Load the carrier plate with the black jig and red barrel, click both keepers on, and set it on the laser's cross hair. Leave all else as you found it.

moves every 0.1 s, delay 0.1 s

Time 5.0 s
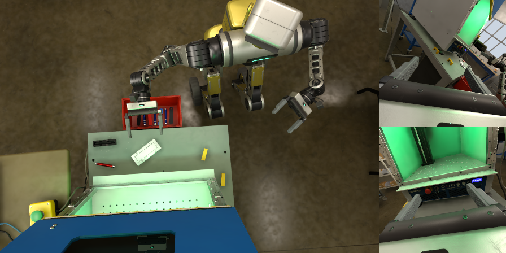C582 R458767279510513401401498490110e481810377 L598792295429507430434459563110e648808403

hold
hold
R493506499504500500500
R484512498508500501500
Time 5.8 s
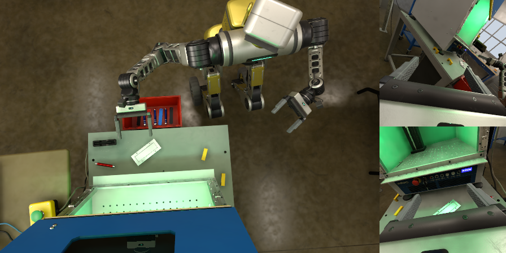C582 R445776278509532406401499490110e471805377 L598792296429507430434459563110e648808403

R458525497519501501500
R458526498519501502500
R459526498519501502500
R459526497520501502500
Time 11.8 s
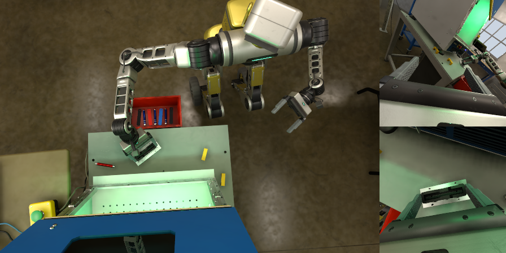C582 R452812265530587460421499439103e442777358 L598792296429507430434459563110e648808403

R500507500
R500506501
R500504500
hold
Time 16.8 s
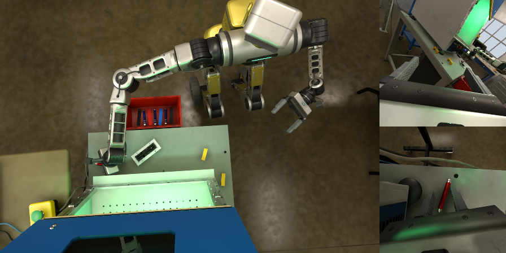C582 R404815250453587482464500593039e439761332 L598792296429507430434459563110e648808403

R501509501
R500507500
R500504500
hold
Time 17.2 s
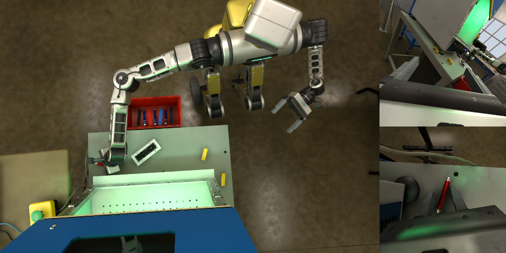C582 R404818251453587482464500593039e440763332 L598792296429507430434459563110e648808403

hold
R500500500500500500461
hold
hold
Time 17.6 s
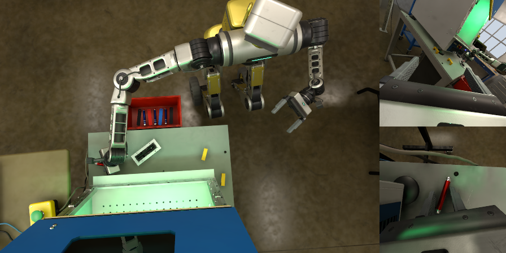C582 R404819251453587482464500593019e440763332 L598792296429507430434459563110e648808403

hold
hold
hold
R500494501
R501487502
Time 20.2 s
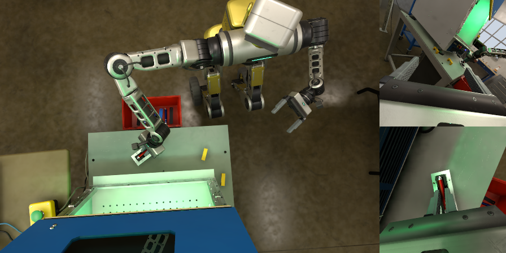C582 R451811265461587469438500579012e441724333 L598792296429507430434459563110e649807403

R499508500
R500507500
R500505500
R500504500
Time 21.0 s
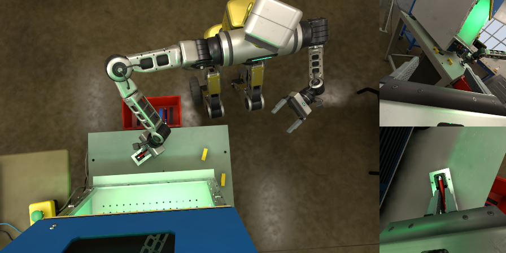C582 R451815265460586469439500579012e440728332 L598792296429507430434459563110e649807403

hold
hold
R500498500
R500492499500499500500
R502485499500497500500
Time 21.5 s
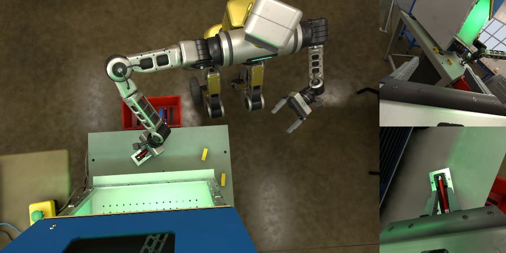C582 R451815265460586469439500579023e440728332 L598792296429507430434459563110e649807403

R510483499500494500500
R518486498501490500500
R525491497501485500500
R530495497500482499500e502495499
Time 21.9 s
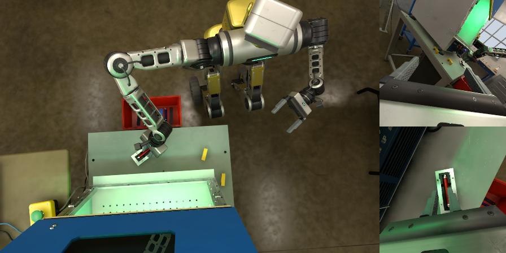C582 R455808264463586466432500574023e441723333 L598792296429507430434459563110e649807403

R530497498500482499500e502497498
R528500499501482500540e501501497
R527501498500481500540e500501498
R526501499500481499540
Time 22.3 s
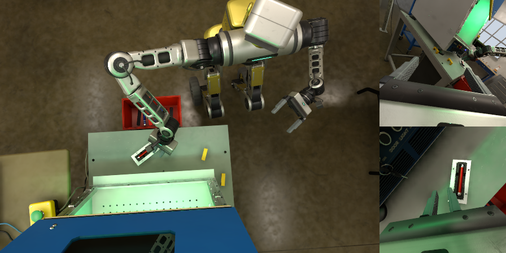C582 R468807263473587458415500553030e441722333 L598792296429507430434458563110e649807403

R525501499501481499517
R523501499501481500500
R522501500500482500500
R522501500500482499500
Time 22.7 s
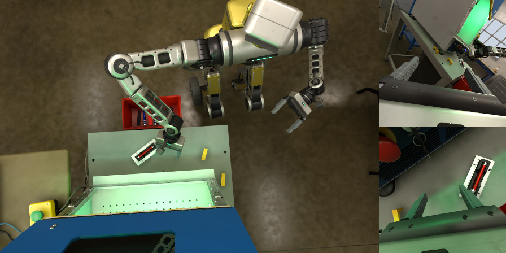C582 R478807263487587453403499526078e441722332 L598792295429507430434459563110e649807403

R521501499501482499500e503496496
R520500499501482500500e504493495
R519499500500481500500
R519499500500481500500
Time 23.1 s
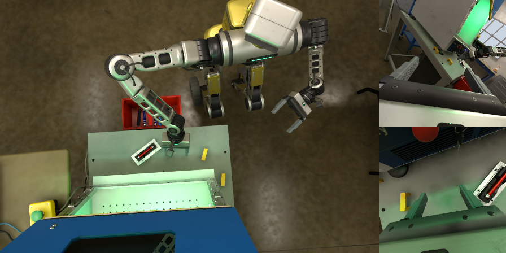C582 R488808263500588452400500499078e442721330 L598792296429507430434458563110e649808403

R518500499501482500500
R518499499501482500500e507490492
R518499499500481500500e509486491
R517499500500481500500
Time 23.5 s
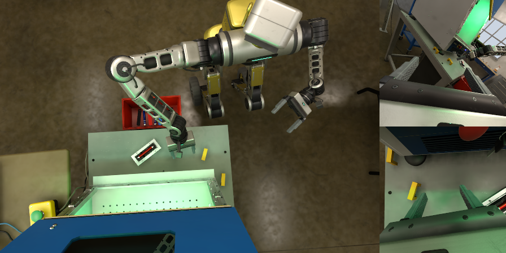C582 R496807263513588454404499471078e445718328 L598792295429507430434459563110e649808403

R516498499501482500500
R516498499501482500500
R516499500500481500500
R515499500500481500500
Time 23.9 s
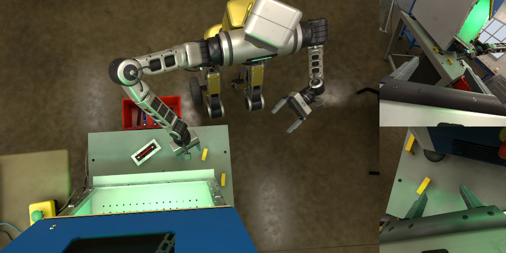C582 R504807262527588462418500443078e451711322 L598792296429507430434459563110e649808403

R515498500501481500500
R515498499500481500500
R514500500500481500500
R513500500500481500500
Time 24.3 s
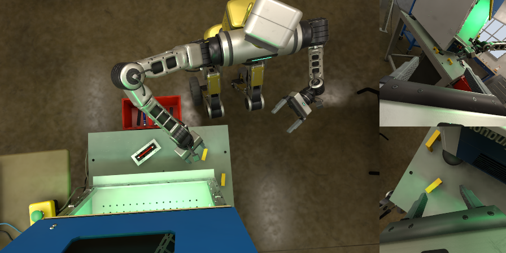C582 R510806262535589470435500424078e451713320 L598792296429507430434459563110e649808403

R513500500500482500500
R512501500500483500500
R510503499500484501500
R508504499500486501500
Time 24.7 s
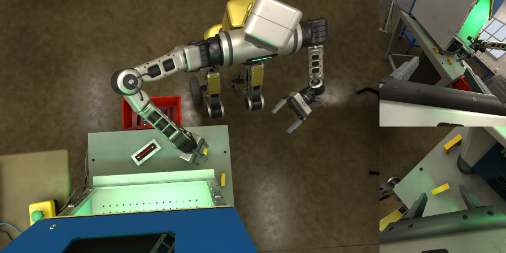C582 R515806262542589480457500409078e449721317 L598792296429507430434459563110e649808403

R505505501500490500500
R502505501500493500500
R500504500
hold
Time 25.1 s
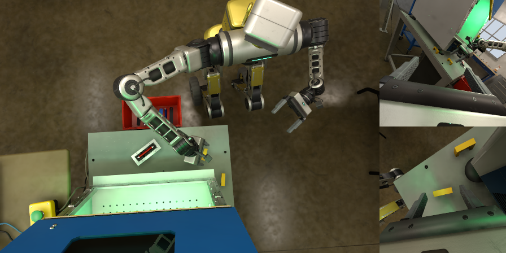C582 R518808262544589487473500404078e450723314 L598792296429507430434459563110e649808403

hold
hold
R502506502
R503512503
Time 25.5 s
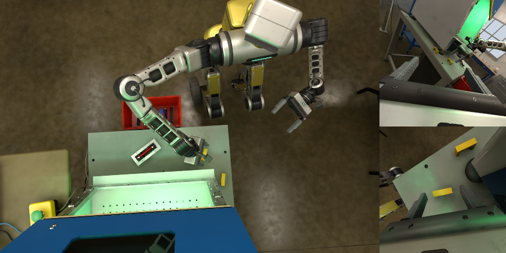C582 R518809262544589488474499404078e450723313 L598792296429507430434459563110e649808403

R502517502
R500517500
R500515500
R500511500500500499500
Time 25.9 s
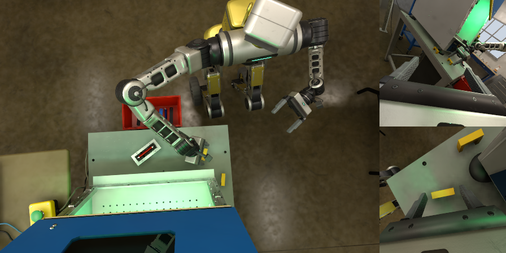C582 R518816263544589488474500404078e452725310 L598792295429507430434459563110e649808403

R500506500
hold
hold
R500500500500500500460
R500500500500500500460
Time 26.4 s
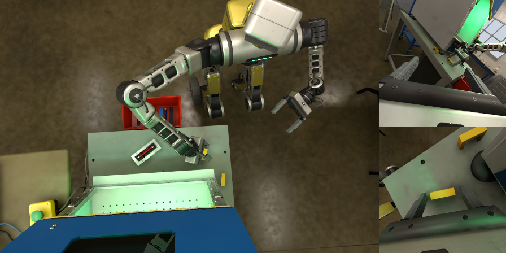C582 R519818263544589488474500404078e452726309 L598792296429507430434459563110e649808403

R500500500500500500460
R500500500500500500490
R500500500500500500490
R500500500500500500490
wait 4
R500493500
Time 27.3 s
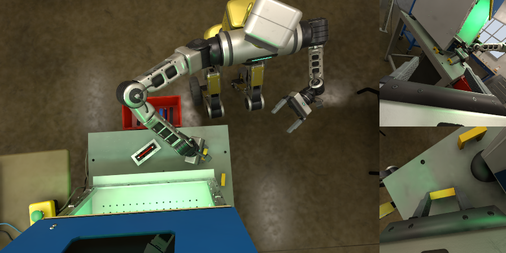C582 R519818263544589488474500404053e452726309 L598792296429507430434459563110e649808403

R499487500500502500500
R496486499500507500500
R493488499501511500500
R488489498500515500500
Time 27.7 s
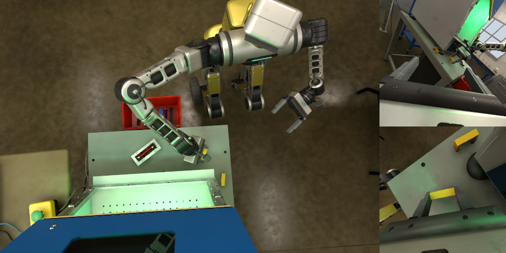C582 R517813263543589485467500406053e451724312 L598792296429507430434459563110e649808403

R483490498500517500500
R480491498500518500500
R478494498500519501500
R478495497500519501500
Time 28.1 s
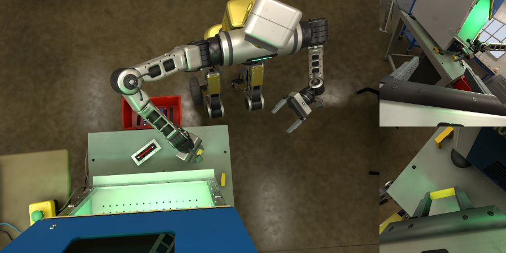C582 R510809262538589474444500417053e449719318 L598792296429507430434459563110e649808403

R478495497500518500500
R477496498500518500500
R477496498500519500500
R477496498500519500500
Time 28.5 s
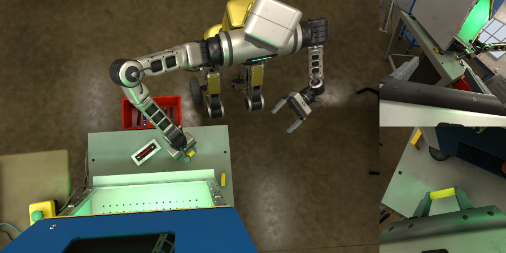C582 R500807261529589465423500436053e451711322 L598792296429507430434459563110e649808403

R477497498500519500500
R477498499500519500500e504491505
R477498499501518501500e492503511
R476498498500519500500
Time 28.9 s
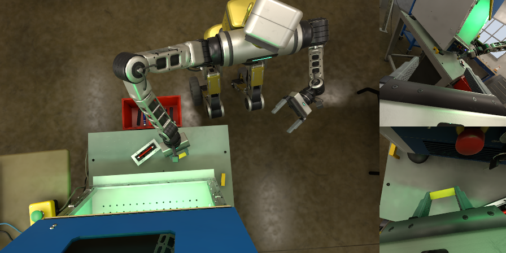C582 R490806260518589458408500460053e455703324 L598792295429507430434459563110e649808403

R476498498500519500500
R477498499500519500500
R477498499500519500500
R476498499500519500500e496502506
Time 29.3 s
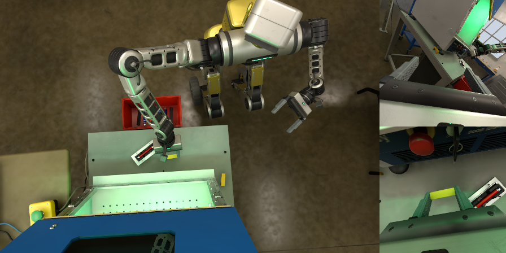C582 R480805259506589454401500488053e451706329 L598792296429507430434459563110e649808403

R476498499500518501500
R477499499500518501500
R477500500500519500500
R476499500500519500500
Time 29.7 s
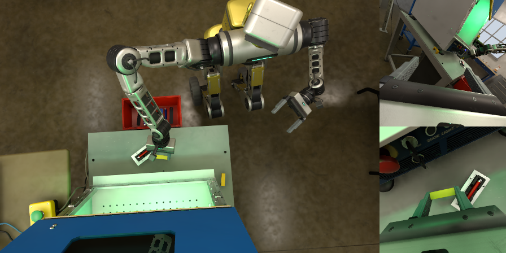C582 R469805259493589455401500516053e449707332 L598792296429507430434459563110e649807403

R476499500500518500500e500500500
R477500500500518500500e501500499
R477500500500519501500
R477502501500519500500
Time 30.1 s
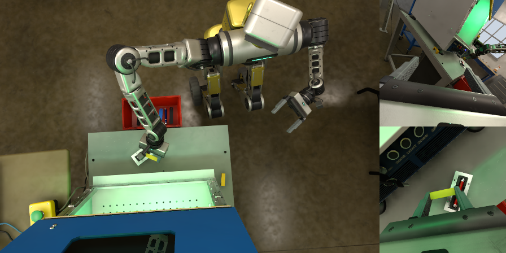C582 R459804259480589458410500543053e448708332 L598793296429507430434458563110e649807403

R477502501500518500500
R478503501500518500500
R479505501500518501500e499505494
R483507501500515501500
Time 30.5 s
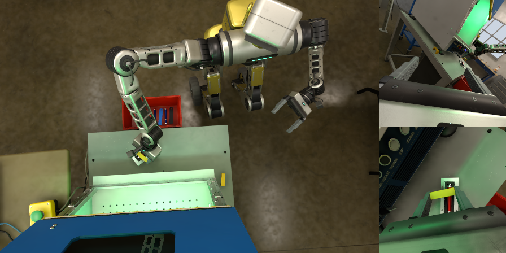C582 R449805259470589465425500566053e447711332 L598792296429507430434459563110e649808403

R488509501500513500500
R493510500500509500500
R497510500500506500500
R499505501
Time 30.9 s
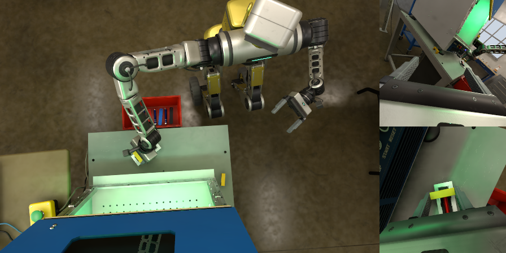C582 R444810260464589471438500578053e446715329 L598792296429507430434459563110e649808403

R500502501
R500500500
hold
hold
R501503500
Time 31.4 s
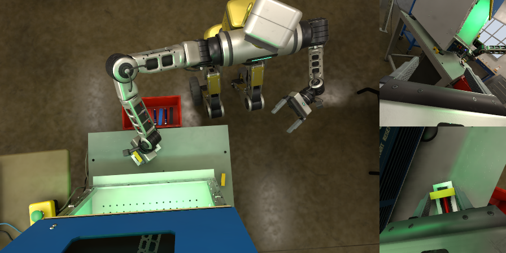C582 R444810260464589472439500579053e445716328 L598792296429507430434459563110e649808403

R501506500
R501508500
R500507499
R500507500
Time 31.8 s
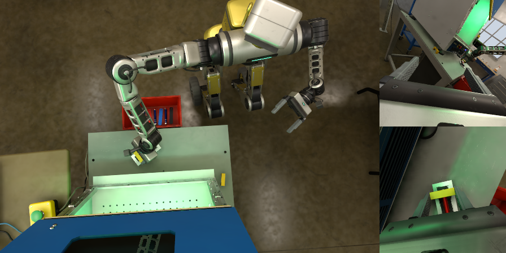C582 R445813260464589472439500579053e445718327 L598792296429507430434459563110e649808403

R500507500
R500508499
R499508499
R499509500e499505497
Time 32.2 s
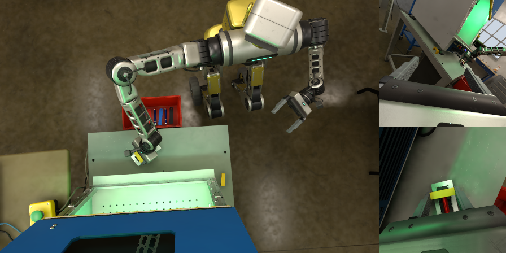C582 R444815260463588472439500579053e444721327 L598792296429507430434459563110e649808403

R498511499e499505497
R498512499
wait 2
R498510500
R499506501
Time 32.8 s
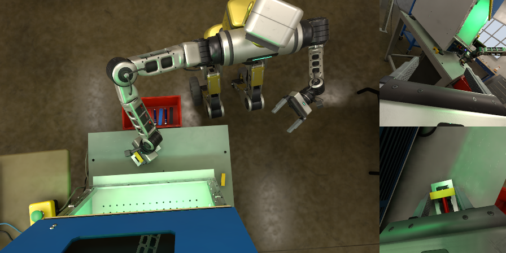C582 R444816259463588471439500579053e444721326 L598792296429507430434459563110e649807403

R500502501
R500499501
R501496501
hold
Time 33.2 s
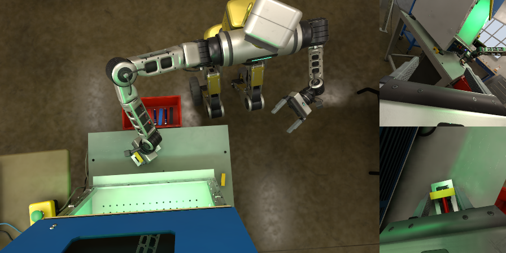C582 R444816259464589472439500579053e444720326 L598792295429507430434458563110e649808403

hold
R500498500
hold
hold
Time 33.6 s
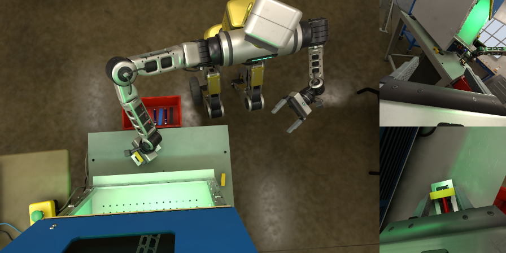C582 R444815260463589472439500579053e444720327 L598792295429507430434459563110e649807403

hold
R500502500
R500504500500500500518
hold
hold
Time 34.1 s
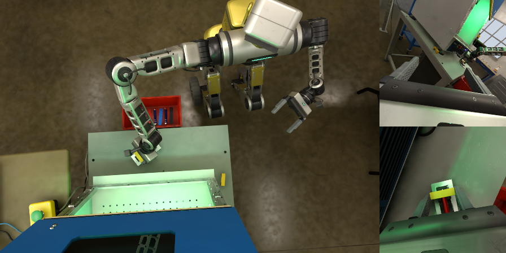C582 R444816260463589472439500579061e444720327 L598792295429507430434459563110e649807403

hold
R500499500 L501500499500500500468
R500491500 L505501493501501497500
R501483500 L510503486503503493500
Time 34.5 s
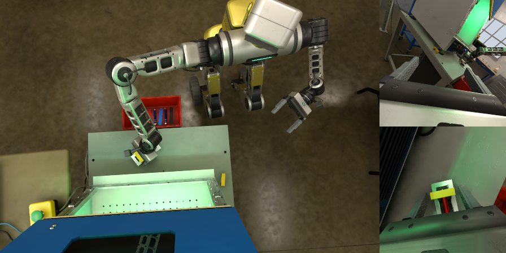C582 R444815260463589472439500579071e444720327 L598792295429507430434458563099e649807403

R502480500500497500500 L517505478504505490500
R503481501500494500500 L523506471505505487500
R509482504500489501500e507479510 L526506467505506485500
R516482506499486501500e508478512 L528506466505506484500
